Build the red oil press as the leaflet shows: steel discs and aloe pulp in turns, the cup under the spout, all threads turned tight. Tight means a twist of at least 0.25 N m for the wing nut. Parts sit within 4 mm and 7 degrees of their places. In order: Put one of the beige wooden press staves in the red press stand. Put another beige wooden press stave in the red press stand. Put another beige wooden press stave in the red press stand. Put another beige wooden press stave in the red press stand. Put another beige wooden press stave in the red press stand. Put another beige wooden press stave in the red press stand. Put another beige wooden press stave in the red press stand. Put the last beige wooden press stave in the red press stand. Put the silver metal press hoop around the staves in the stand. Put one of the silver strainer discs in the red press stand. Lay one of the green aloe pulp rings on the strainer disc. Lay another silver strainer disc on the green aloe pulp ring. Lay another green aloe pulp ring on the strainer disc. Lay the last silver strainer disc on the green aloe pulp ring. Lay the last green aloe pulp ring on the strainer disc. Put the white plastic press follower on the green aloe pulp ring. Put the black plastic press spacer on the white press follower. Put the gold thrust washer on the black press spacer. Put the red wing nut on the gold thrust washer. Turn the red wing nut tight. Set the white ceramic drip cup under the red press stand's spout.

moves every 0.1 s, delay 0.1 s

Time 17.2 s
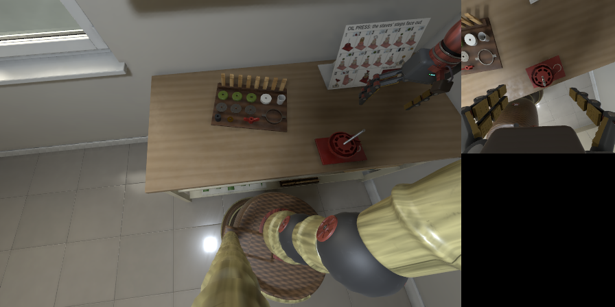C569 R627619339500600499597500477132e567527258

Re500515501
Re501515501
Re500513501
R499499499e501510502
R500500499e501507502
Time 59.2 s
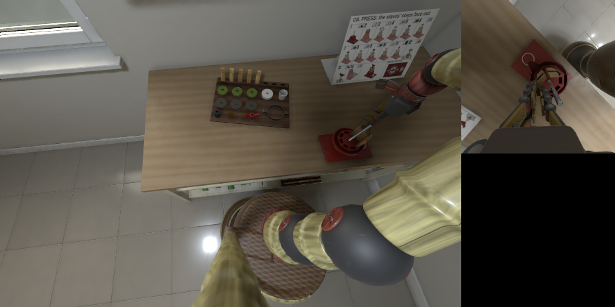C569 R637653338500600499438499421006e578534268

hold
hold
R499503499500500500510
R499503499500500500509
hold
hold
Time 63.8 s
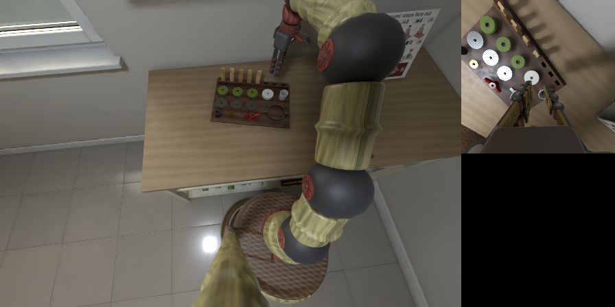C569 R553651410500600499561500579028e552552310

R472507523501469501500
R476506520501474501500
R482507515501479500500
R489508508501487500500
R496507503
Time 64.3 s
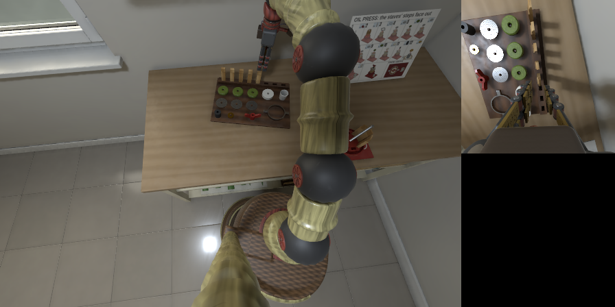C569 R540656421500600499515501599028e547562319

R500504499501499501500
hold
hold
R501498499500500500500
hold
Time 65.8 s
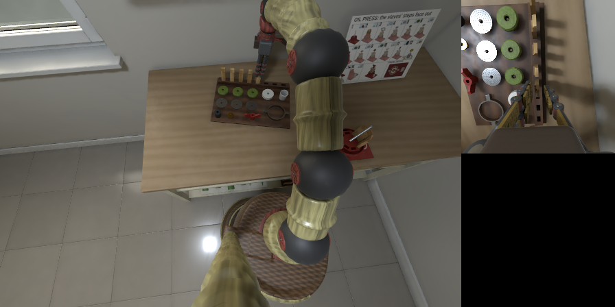C569 R539667423500600500510500599028e546566322

R501498498500500500472
hold
hold
hold
hold
hold
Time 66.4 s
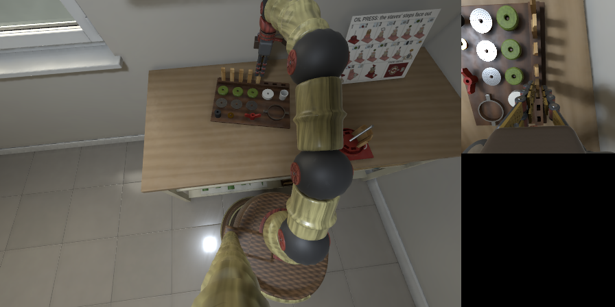C569 R539667423500600500510500599008e546566322

R501498499
hold
hold
hold
hold
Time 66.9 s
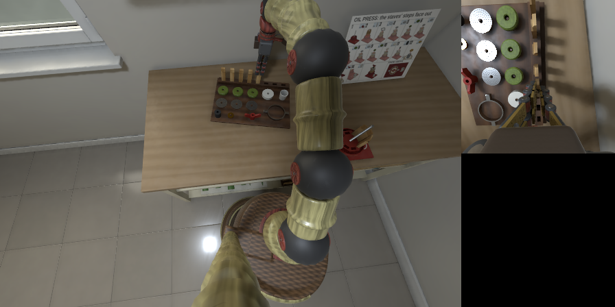C569 R539667423500600500510500599006e546566322

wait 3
R502498498
hold
R502497498
hold
hold
R501493498
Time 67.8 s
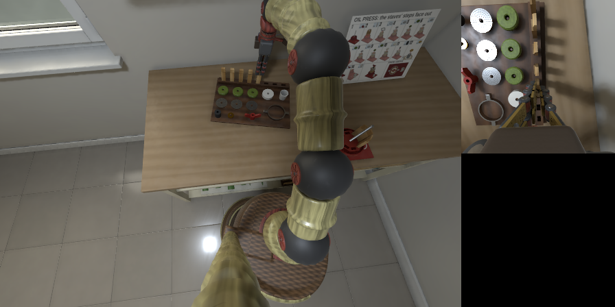C569 R539667422499600500510500599006e546566322

R501488498
R502479498500501500500
R504475496500503500500
R510478490500509500500
R517486483500515500500
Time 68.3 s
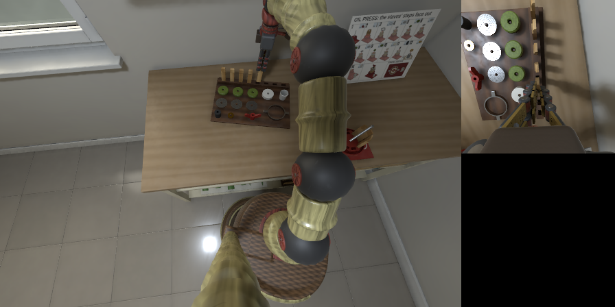C569 R541658421500600500516500599006e547562319

R526490476500522500500
R532490471500528500500
R535490468500531500500
R535491467499531500500
R535490467499531500500
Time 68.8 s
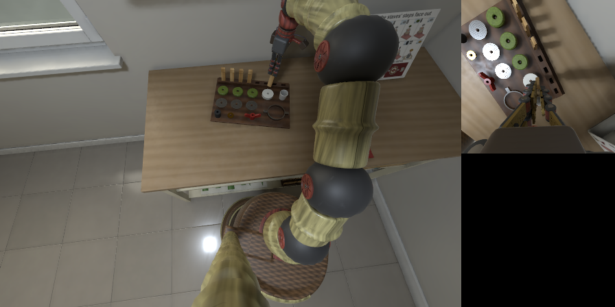C569 R555655409500600501556500583006e552553310

R535491467499532500500
R535490468499532500500
R536490467499532500500
R536491467499532500500
R535491467499531499500
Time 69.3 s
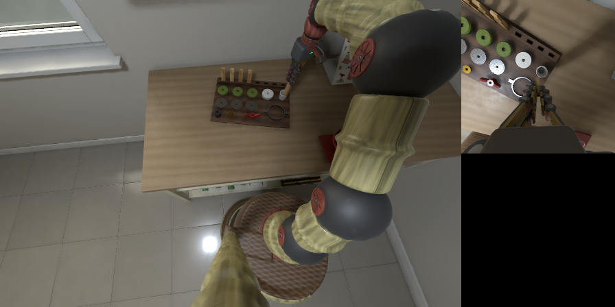C569 R572651392499600500592501540006e559544297

R535490467499531499500
R535490467499532500500
R536490467499532500500
R536491468499531500500
R536491468499531499500
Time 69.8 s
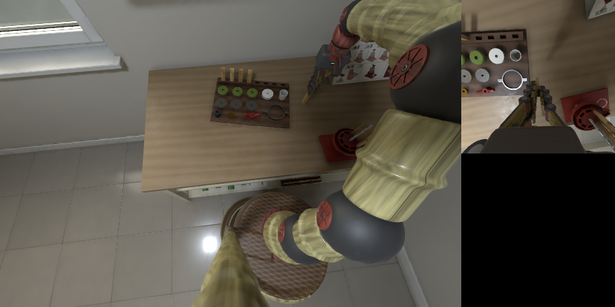C569 R590647376499600500599501484006e564537284

R535491467499532499500
R535490467500532499500
R535490467500532500500
R535491468499531500500
R535491468499531500500
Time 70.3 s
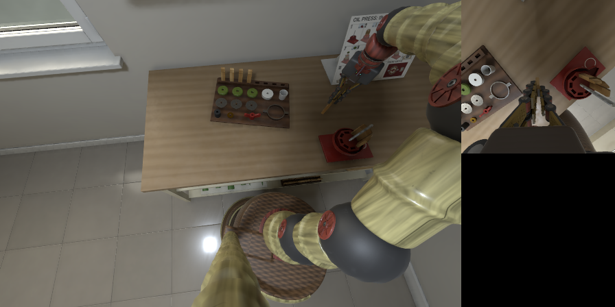C569 R608643360499600500574501433006e568533273

R535491468499532499500
R535491467500532499500
R533493469500529499500
R529496473500526499500
R521506479499520499500
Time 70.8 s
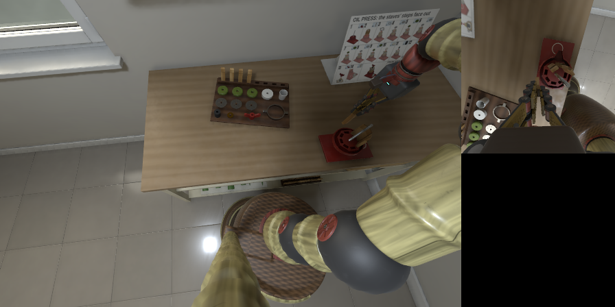C569 R627639343500600500524500403006e571531264

R513515486499513500500
R506517493499506500500
R502513497
R500506499
Re502496503
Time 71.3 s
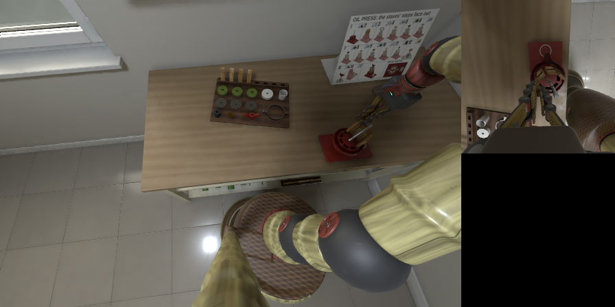C569 R631647340500600499512499401006e573532265

hold
R499498499
hold
R499502500
R499506500
R499509500
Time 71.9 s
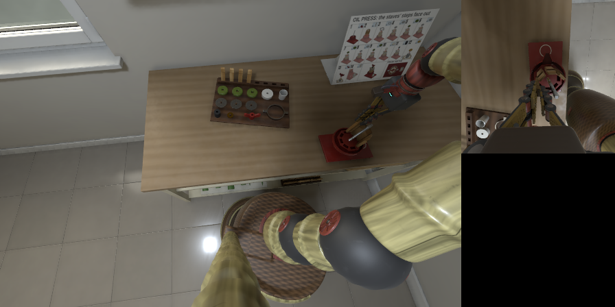C569 R631647340500600499512499401006e574532266

R499509499
R499509499
R499508499
R499508499
R499506498
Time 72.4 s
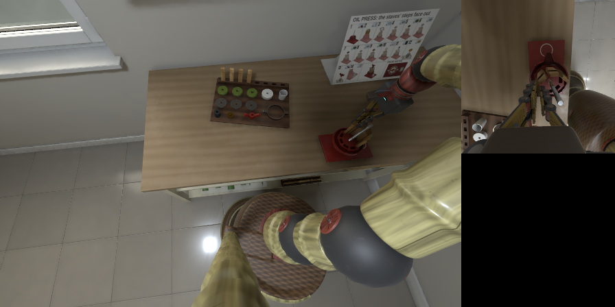C569 R631653340500600499512499401006e575533268

R499503499
hold
hold
R499502499500501500510
R499502499500501500509
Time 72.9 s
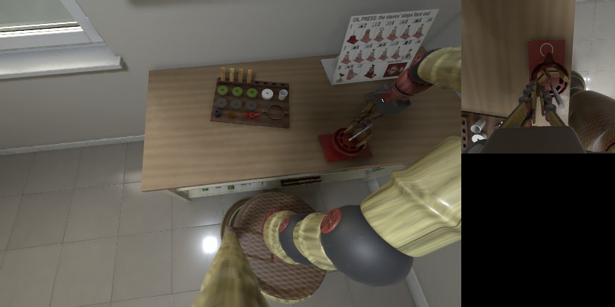C569 R631654340500600499512499401006e575534269

hold
hold
hold
hold
hold
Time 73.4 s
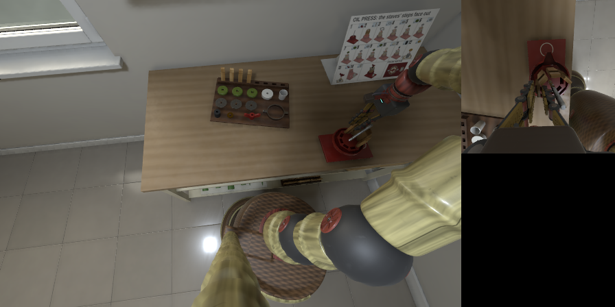C569 R630655340500600499511499401015e575534268

hold
R500498499
hold
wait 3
R498499499
hold
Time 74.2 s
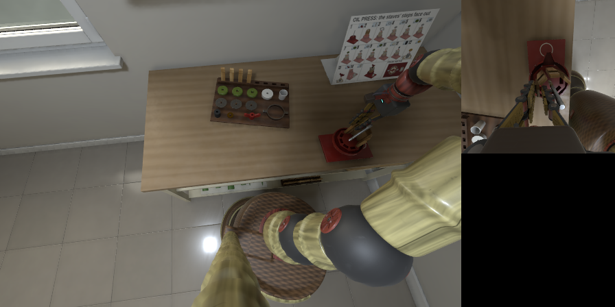C569 R631654340500600499511499401015e575534268

R498499500
hold
R499498499
hold
R499496499
R499492499
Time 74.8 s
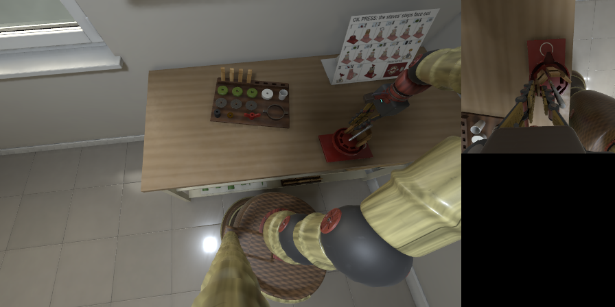C569 R630654340500600499511499401015e575534268

R499485500
R498474501500499500500
R495469503500496500513
R489472509500491500500
R481482515500485500500
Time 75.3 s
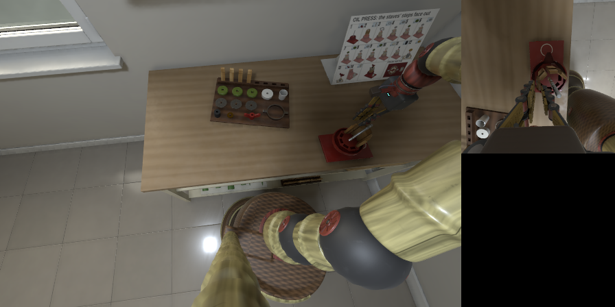C569 R629644341500600500515499401015e572531265

R472495522500478500500
R465505527500473500500
R461510530500470500500
R460511531500469501500
R460511531501468501500
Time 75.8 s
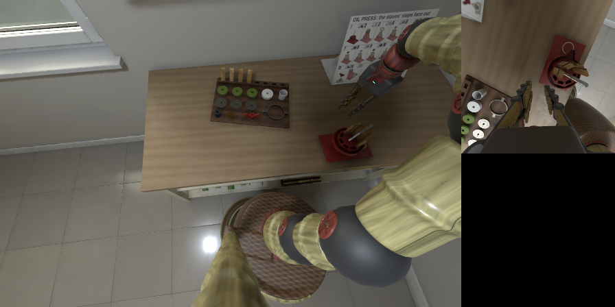C569 R613644354501600499556499417028e569532271

R460512531501468501500
R460512530501468501500
R461512531501468501500
R461512531501468501500
R461512532501468500500
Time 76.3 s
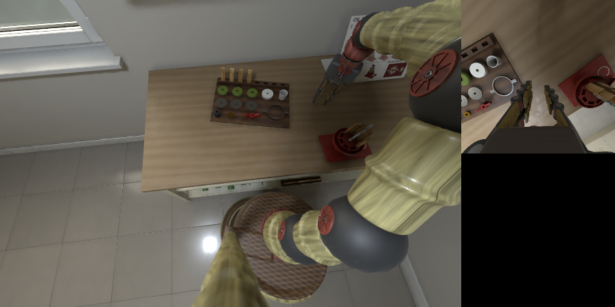C569 R593651371500600499592499461028e565537283

R460511531501468500500
R461510531501468501500
R461509530501468501500
R462508530501468501500
R462506530501468501500
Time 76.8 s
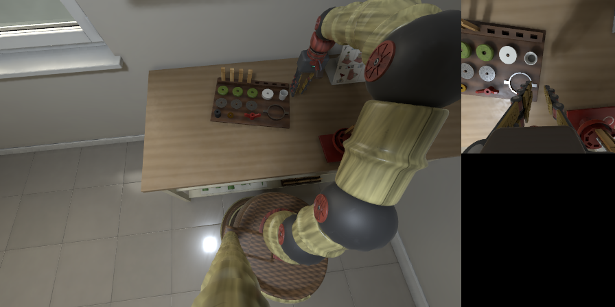C569 R573657387501600499598500518028e559543295

R462503531501468501500
R461501531501469501500
R461500531501469501500
R462499531501468500500
R462497530501468500500
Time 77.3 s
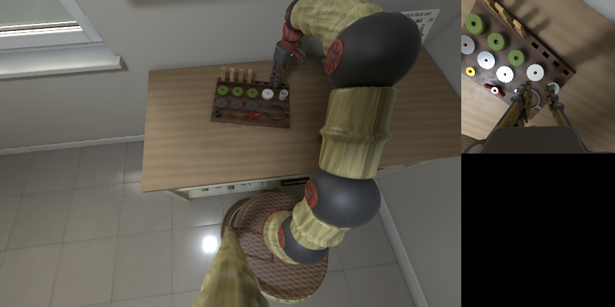C569 R554659402500600499577500564028e553549305

R462494531501468501500
R463494530501469501500
R465493528501471501500
R470493523501475501500
R477494517501481501500
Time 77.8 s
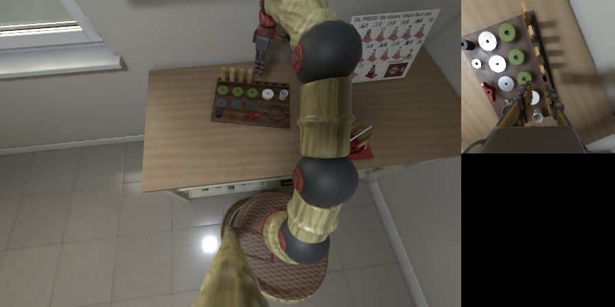C569 R533657419500600499527501596028e543562319

R485497511501487500500
R493503505501493500500
R498505501
hold
hold
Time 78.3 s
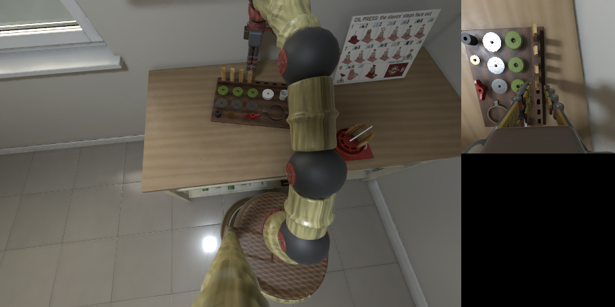C569 R528658424500600500511500599028e541565322

hold
hold
R501499499
R502499498
hold
R502498498
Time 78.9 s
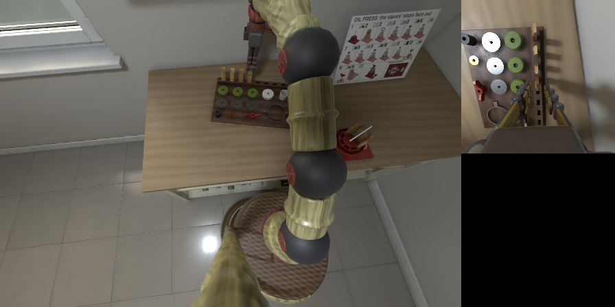C569 R528659424500600500511500599028e541565322

hold
hold
R501501499
R501506498
R501513498
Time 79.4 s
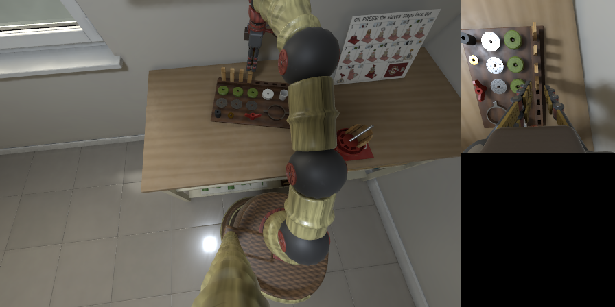C569 R528660424500600500511500599028e541565322

R501517498
R501515498
R501510498
R501503499
hold
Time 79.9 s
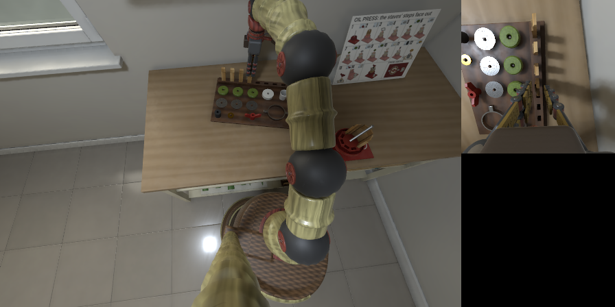C569 R528667424500600500511500599028e541567323

hold
R500498498500500500472
hold
hold
R501498499
hold
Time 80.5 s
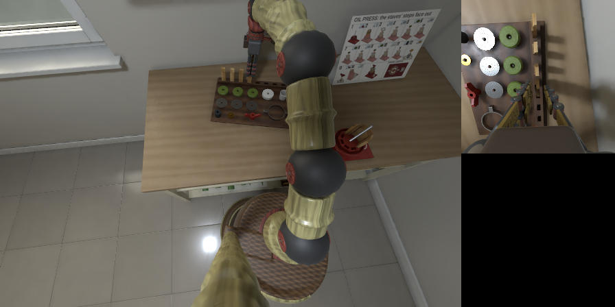C569 R528667424500600500511500599028e541568323

hold
hold
hold
hold
hold
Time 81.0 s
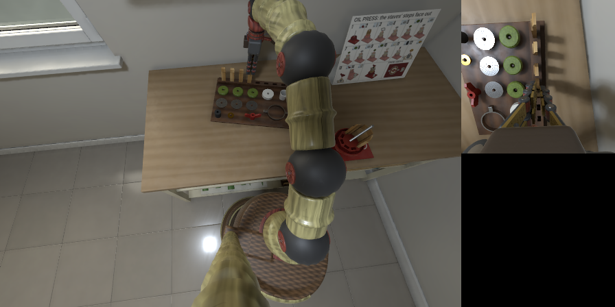C569 R528667424500600500511500599007e541568323

hold
hold
R501493498
R501488498
R502480498
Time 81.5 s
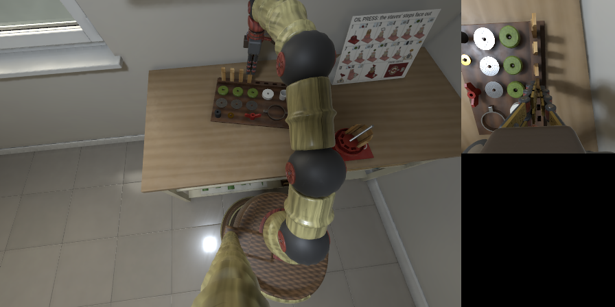C569 R528666424500600500511500599006e541567323

R503476496500501500500
R510478491500506500500
R518485483500511500500
R527491474500516501500
R534491468500520500500
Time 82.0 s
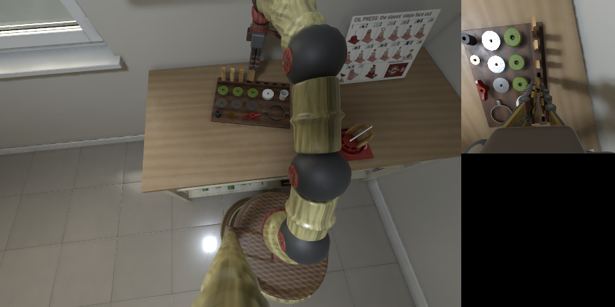C569 R532658420500600500519500598006e543561319

R541490462499525500500
R545489459499528500500
R547489457499529500500
R547489457499529499500
R547490457498529499500
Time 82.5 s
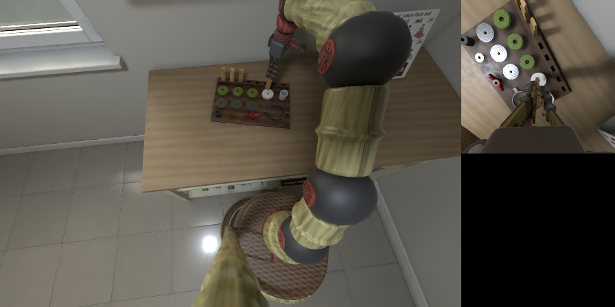C569 R552654402499600501559500581006e552547303

R547490457499529500500
R547490457499529500500
R547489457499529499500
R547489457499529499500
R548490457499530500500
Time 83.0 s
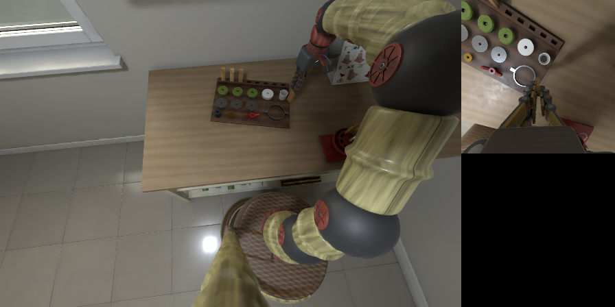C569 R575649381499600501591500540006e560538286

R548489457499530500500
R548489457498529499500
R548489457499529499500
R547490457499529499500
R546490457499529499500
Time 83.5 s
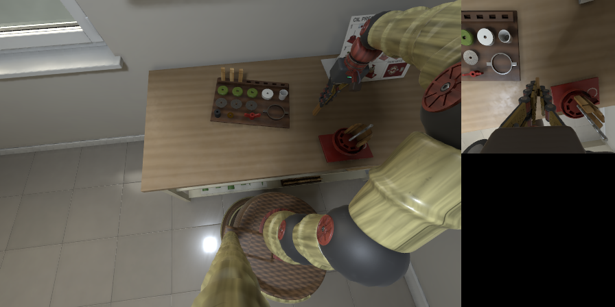C569 R602644357499600501599501483006e566531268

R545490459499527499500
R540491464499524499500
R533494470499520500500
R524502479499515499500
R516509486499510499500
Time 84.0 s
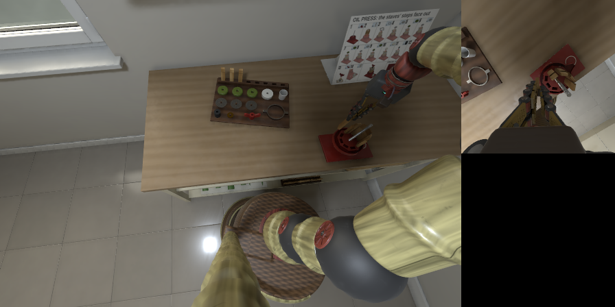C569 R621641339499600500583501444006e568530261

R508512492499505499500
R503510497
R500505499
R499501499
hold
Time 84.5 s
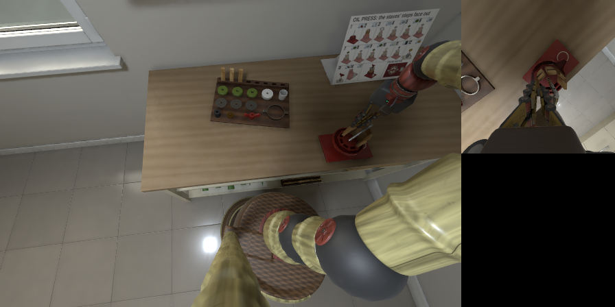C569 R625647336500600499579499438006e569531261

hold
hold
hold
R498499500
hold
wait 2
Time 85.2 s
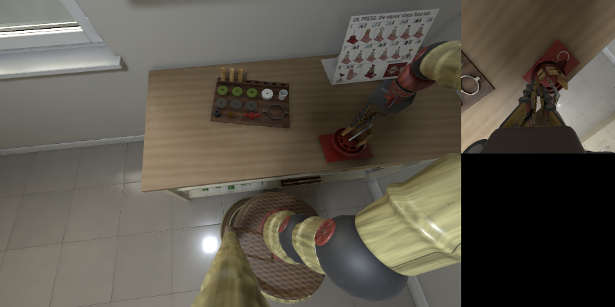C569 R624647337500600499579499438006e569531262

R501501499
R501505498
R501508498
R500509499
R500509499
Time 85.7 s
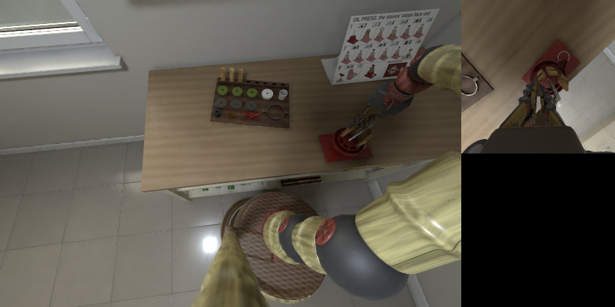C569 R625649337500600499579499438006e570531262

R499509499
R499508499
R499507499
hold
hold
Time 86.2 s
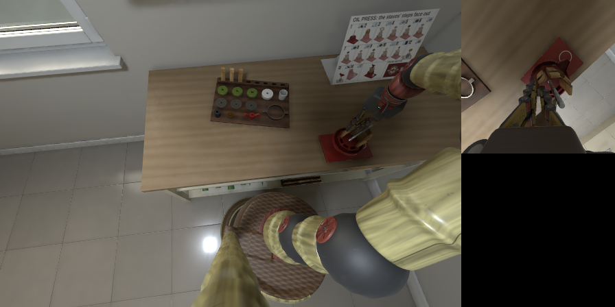C569 R625654337500600500579499438006e571532264

hold
R500500499500501500510
R500500499500501500509
R500500499500500500500
hold
hold
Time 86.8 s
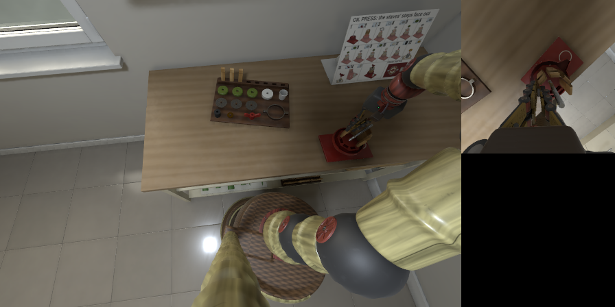C569 R625655337500600500578500438011e572532265

hold
hold
hold
hold
R499493500
R499487500500500500513
